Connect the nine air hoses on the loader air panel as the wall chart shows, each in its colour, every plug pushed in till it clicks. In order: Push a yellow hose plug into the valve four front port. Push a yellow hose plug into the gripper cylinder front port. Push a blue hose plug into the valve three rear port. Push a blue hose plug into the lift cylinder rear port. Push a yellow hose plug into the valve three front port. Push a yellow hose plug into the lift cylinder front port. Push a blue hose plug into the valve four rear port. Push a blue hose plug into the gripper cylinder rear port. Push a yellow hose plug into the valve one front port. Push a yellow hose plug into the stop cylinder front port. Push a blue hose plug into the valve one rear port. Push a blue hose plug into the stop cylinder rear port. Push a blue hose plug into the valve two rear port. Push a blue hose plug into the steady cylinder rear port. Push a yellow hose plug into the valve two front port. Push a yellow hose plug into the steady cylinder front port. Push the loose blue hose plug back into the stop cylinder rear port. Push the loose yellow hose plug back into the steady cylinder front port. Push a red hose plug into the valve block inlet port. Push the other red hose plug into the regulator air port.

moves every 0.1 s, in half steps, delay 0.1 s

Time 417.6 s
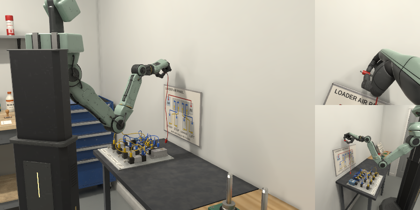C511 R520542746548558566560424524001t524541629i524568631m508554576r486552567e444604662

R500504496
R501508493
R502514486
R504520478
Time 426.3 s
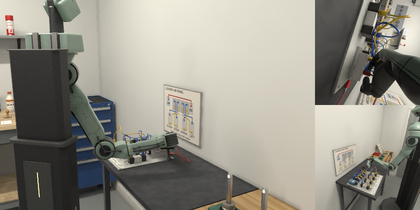C511 R511647690535542584408498539013t522533629i523579630m508552586r487548577e436624617

Rm500501502
Rr500500501
R502498499
R501496497m500500501
R497490490
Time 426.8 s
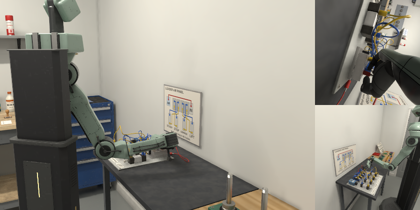C511 R511647690535542584408498539013t522534629i523579631m508553589r487548579e436623617

R494480483
R493464481
R493450486
R495436491
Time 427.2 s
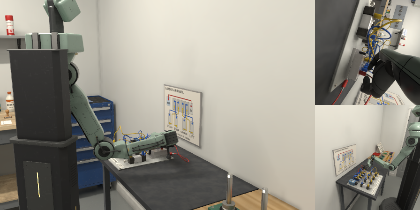C511 R510642687535542584408498539013t522534629i523579631m508552590r487548579e435624616

R502428499499502503500
R507432510492506511500
R512442519488510520500
R520454526481518530500
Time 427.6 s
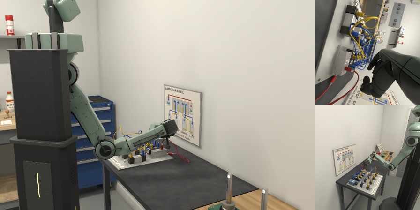C511 R511626687535548580410495543013t522534629i523579631m508552590r487548579e440622617

R525466532476524537500
R527476536474530542500
R527484536474534547500
R529496530474538551500
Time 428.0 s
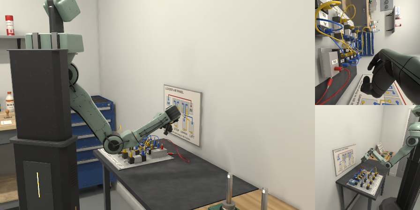C511 R516620693531572562425479562013t522534629i523579631m508552590r487548579e449616623

R529510526474542556500
R530526523475544560500
R530538519472546564500
R529544517471548566500
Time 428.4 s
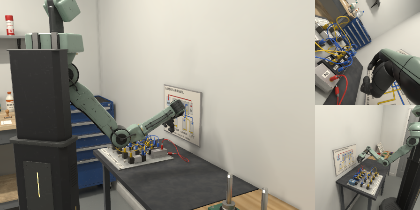C511 R522625698510592538461468587013t522534629i523579631m508552590r487548579e457609629

R528546515469550567500
R527548513469550563500
R525552510470546556500
R520560503475534544500
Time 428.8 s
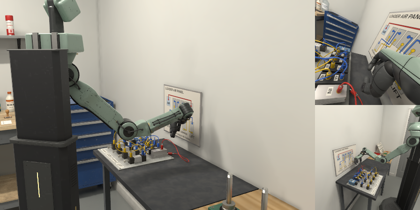C511 R526635701471594519510484598013t522534629i523579631m508552590r487548579e466601633

R513566498481524530500
R506570490489514514500
R502570486
R500560482
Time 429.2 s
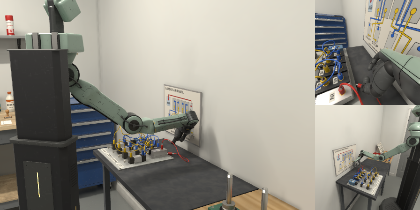C511 R528649700454588513527499596013t522534629i523579631m508552590r487548579e469597634

R500546482500500500500
R500532487
R500518491498502501500
R497510495
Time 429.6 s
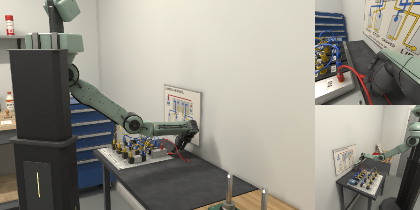C511 R528659696454588514527499596013t522534629i523579631m508552590r487548579e470596633

R499502498500500500500
hold
hold
R498500492498496501500
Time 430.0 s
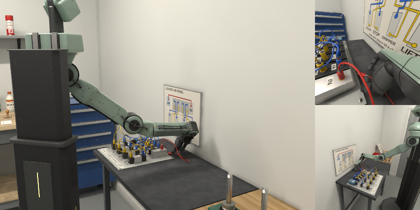C511 R528659696454588513527500596013t522534629i523579631m508552590r487548579e470596633

R496500484499492503500
R493500472501486502500
R491500464500482500500
R494500470499486498500
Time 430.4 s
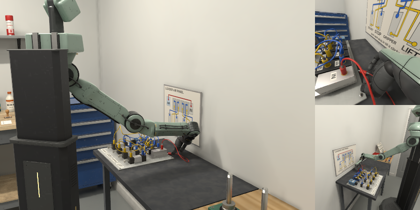C511 R527659691452587509519500598013t522534629i523579631m508552590r487548579e472594631

R494498480501490497500
R495500489
R498500496
hold
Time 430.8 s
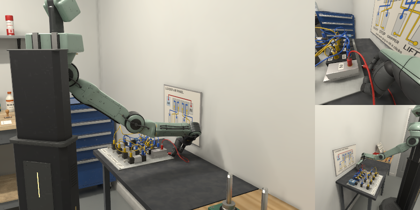C511 R526659687453588507513499599013t522534629i523579631m508552590r487548579e472594630

hold
R502500499491510513500
R502500499484518526500
R504500498489518514500
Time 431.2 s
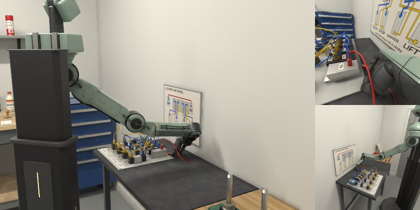C511 R526659687447584506518505598013t522534629i523579631m508552590r487548579e476589631

R504500498497514495500
R499500498500510487500
R497498499500510487500
R497500499503510487500
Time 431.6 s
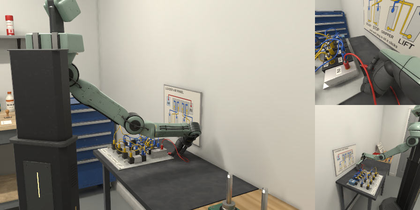C511 R526659687449586509528507596013t522534629i523579631m508552590r487548579e468600629

R499502498503510487500
R502500499501510488500
R499498498501510488500
R497500499501510488500
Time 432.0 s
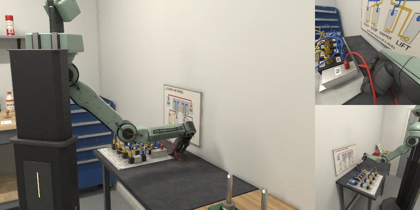C511 R527659687459590513537503593013t522534629i523579631m508552590r487548579e460608627

R499500498501510488500
R500500500501510488500
R500500500503510487500
R501500497504528494500
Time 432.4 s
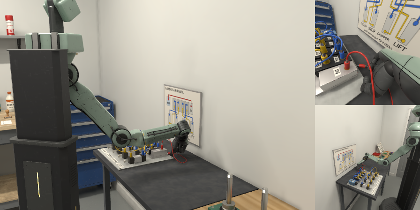C511 R527659686469593517544499590013t522534628i523579631m508552590r487548579e452614625

R504502494505556504500
R503502492506568512500
R503500492512566514500
R504500495513556512500
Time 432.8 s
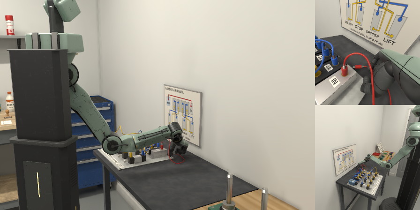C511 R528659686475591533577498564013t522534628i523579631m508552590r487548579e439622621

R503502496509538509500
R502502499505520504500
R500502500503508501500
hold
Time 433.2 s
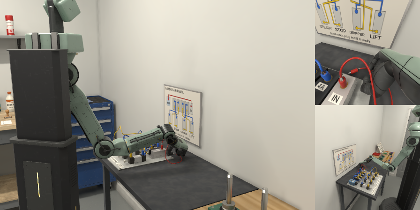C511 R529659686480587544590499543013t522534629i523579631m508552590r487548579e433624620

hold
hold
R500498504497492499500
R501498511495480496500
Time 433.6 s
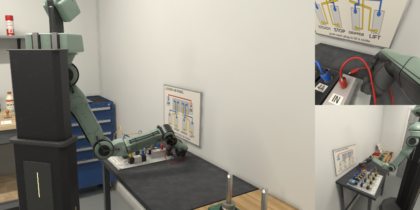C511 R529659686479587544590499544013t522534629i523579631m508552590r487548579e434624621

R500500518494466492500
R501500524492452493500
R501498529494442492500
R500498531496438493500
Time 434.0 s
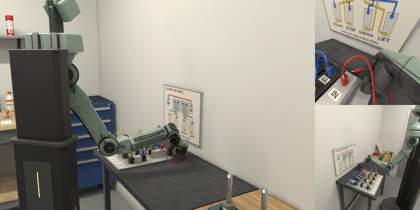C511 R529660689474590534577498564013t522534628i523579631m508552590r487548579e442620623

R501498529501446497500
R501498524503454501500
R500500518501464506500
R500500513499476512500
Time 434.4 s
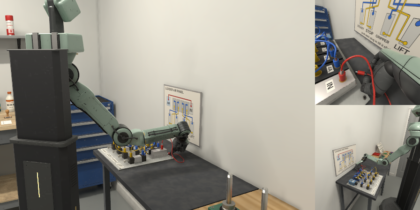C511 R529660695463591519540496592013t522534629i523579631m508552590r487548579e461605630

R500500509498484514500
R500498504500490509500
hold
hold
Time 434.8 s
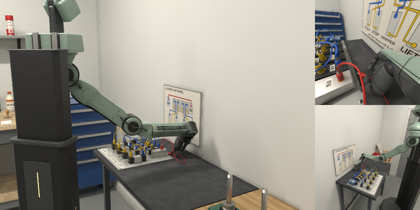C511 R528660697454588514529499596013t522534629i523579631m508552590r487548579e469597633

R500498500500502500500
R496502502
R489512505500498500500
R483522506500496500500t500502500i501497500
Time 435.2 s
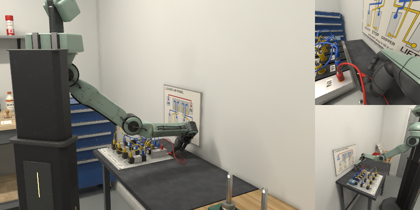C511 R528660697454588515529499596013t522534629i523579631m508552590r487548579e468598633

R485522505i500498499
R488518504500498500500t499500500i500499500
R495510503t500502500i500499500
Rt500504499i501495499m500500498r500500499
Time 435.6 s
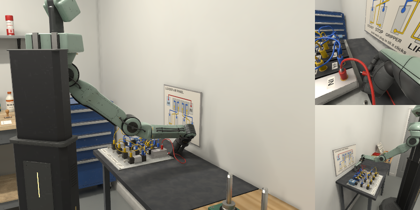C511 R525663698454588513527499596010t522535628i523577630m508552590r487548579e468598633

Rt501509497i502490496m500499496r500500496
R498506501t500509497i501491496
Rt501512495i502490495m500500496r500500496
Rt500511496i501491497m500500496r500500497
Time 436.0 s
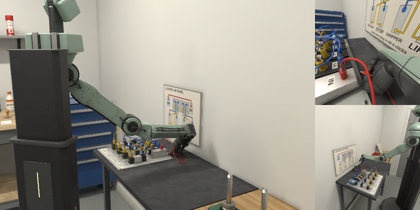C511 R525664698454588513527500596001t524540627i525569628m508552586r487548576e468598633

Rt500512495m500500496r500500497
R499506503t500512495i502490496m500500496r500501497
R500504509t500513494i502488494m500500496r500501497
R501504515t500513494m500500496r500501497
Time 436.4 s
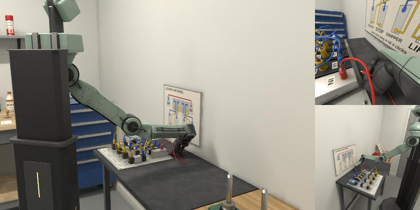C511 R525664698454588513527500596000t524542628i525569629m508552581r487549572e468598634

R503504519i502487494m500500497r500501497
R504504516t500509496i501492496r500500499
Rt500502499i500498499m500500501r500500501
Rt500499500i500501500m500500502
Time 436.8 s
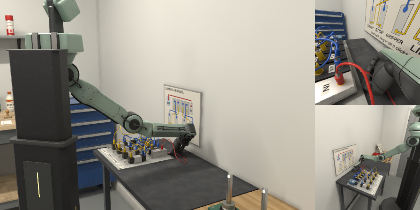C511 R526664701454588513527499596000t524541628i524569629m508552577r487550569e470595636

R499504503
Rt500499500i500502500
Rt500498500i500502500
Rt500496500i500504500
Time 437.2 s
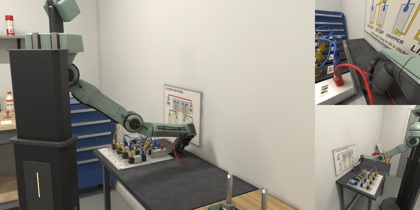C511 R526664702454588514527499596002t524540628i525570629m508552579r487550571e470595636

Ri499503500
Ri499503500m500500502r500499502
Rt499500501i499502501m500500506r500499505
Rt499500501i500502501m500500507r500499507
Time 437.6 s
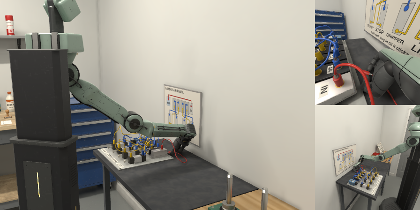C511 R526664702454588514527499596007t524537628i524574629m508552580r487549571e470595636

R500502500m500500507r500500506
R500504500t499502500i500498500m500501505r500500505
Rt499505500i500496500
Ri500496500r500500501
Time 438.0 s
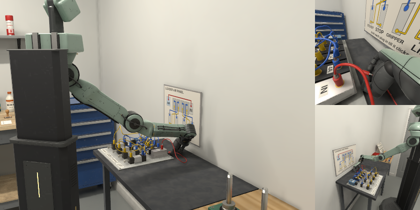C511 R526664702454588514527499596007t523537628i524575630m508552588r487548579e470595636

Ri501496500
Rt499498500i500498500
Rt499501499i500496498m500500499r500500499
Rt500507497i501492496m500500496r500500497
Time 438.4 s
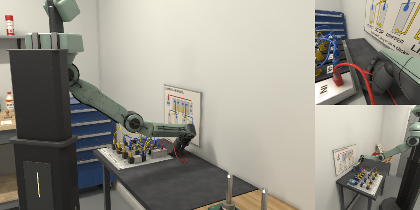C511 R526664702454588514527500596002t523541628i524571631m508553589r487548580e470595636

Rt501514494i503487493r500500496
R499500498499500503500m500500496
R500490500498500505500i502488494m500500496r500500497
R500478500t501510496i501490495m500500496r500500497
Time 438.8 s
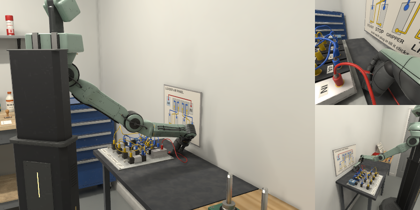C511 R526665701453587513527500596000t523542627i526569630m508553585r487548576e470595636

R500464500501500497500t500505498i500494497m500500496r500500497
R499456498503500492500m500500496r500501497
R499462498i501494497m500500496r500501497
R499474498499500503500t501507497i501493497m500500497r500501497
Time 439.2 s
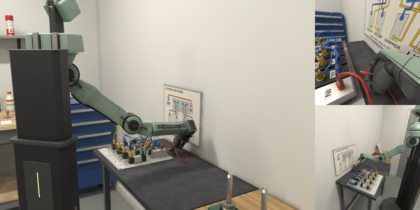C511 R526656701456588514528499596000t522542628i524569630m508553580r487549572e467599635

R500486500m500501497r500501497
Rt501505498i501495498r500501497
Rr500501498
Ri501494497r500502499
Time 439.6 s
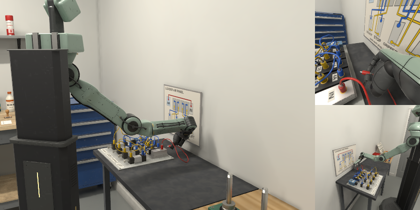C511 R526654701454588513528500596001t522542628i524569630m508554576r487550568e467598635

R498498501
R497492504499500489500
R496484505498500479500
R491478505495500473500t501506498
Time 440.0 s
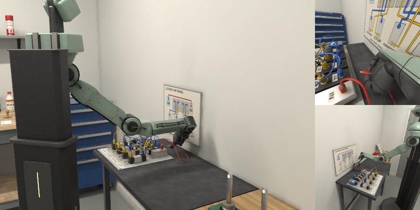C511 R526653702459590513527499596001t522542628i524569630m508554576r487552568e463602634

R488470508493502472500t501507497i501492496
R488464511490506471500t501509496i502491495
R488462513487508471500t501510496i502490495
R487458514487508471500t502512495i503489494
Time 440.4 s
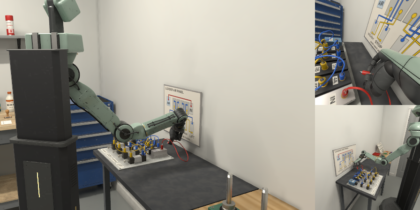C511 R525646703481598508531499595001t522542627i524569630m508554576r487552568e453611635

R480446519486512469500t502513494i502487493
R476438523485516465500
R468434534485520465500t502514494i502486493
R457430549485524465500
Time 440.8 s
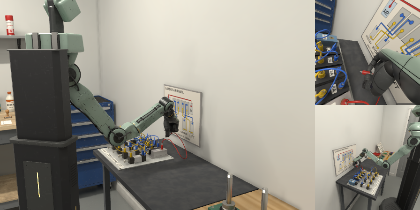C511 R521633707507600498541500591000t522542628i524569630m508554576r487552568e443615640

R446432561485526467500
R438436572487526471500
R433448579488526472500
R431464580487526475500
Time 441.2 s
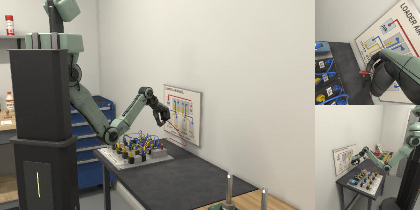C511 R510619720528595485558496581000t522542628i528568630m508554576r487552568e432615653

R430488578482526478500
R431510576476526479500
R434524569472524476500
R444528558472518476500
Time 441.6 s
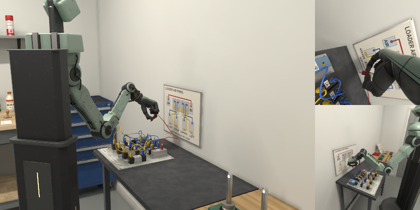C511 R495617736539585464573496568000t521542629i528568630m508554576r487552568e421610668

R451530550471514479500t504514492
R456534541472510481500
R462542535477506481500
R472550523481504485500
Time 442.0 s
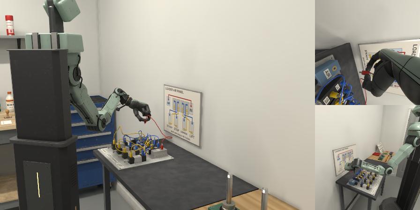C511 R486622745546570445579497562000t522542628i528568630m508554576r487552568e415605676

R484558508489502492500
R492558497
R496554493
R497544495t503513494i499488494
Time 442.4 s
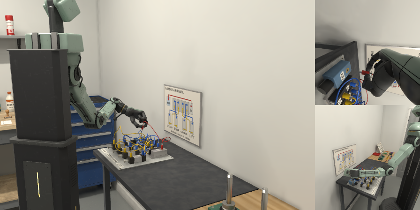C511 R481635747550560438580497560000t523542628i528568630m508554576r487552568e411604679

R498530496t502508496i498492496m500500499r500500499
R500518500t503506497i499494497
R500506500i501494497
Rt502507497
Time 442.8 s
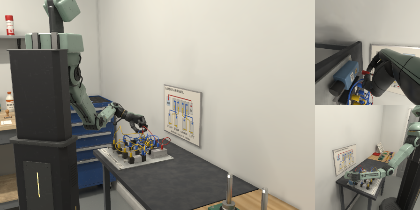C511 R481641747550561438580496560001t524542628i524569631m508554575r487552567e411605678

hold
hold
R500506500491500500500
R499512503487500500500
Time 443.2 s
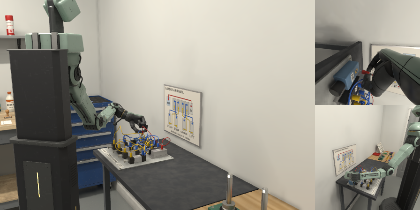C511 R481641747549560437580497560001t524542628i524569631m508554575r487552567e411604679

R499514503488500499500
R498516501491500500500
R498514501
R500510500
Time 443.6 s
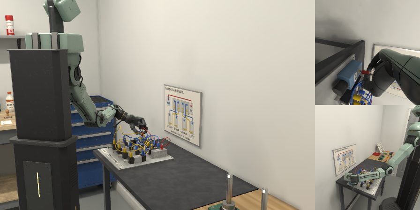C511 R481645747550554432580502560001t524542628i524569631m508554575r487552567e411601682

R500508500t500507497i501493496m500500501r500500501
Rt501509496i502491495
Rt501510496i502490495
Rt501511495i502489494
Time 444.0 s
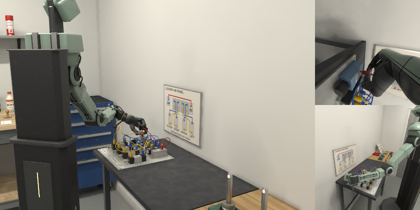C511 R481645747550555433580502560001t523542628i524569631m508554576r487552567e411600682

Rt502513495i503487493
Rt502514494i503486492
R499506498t503518491i504482489
R498508496t503518490i502481488
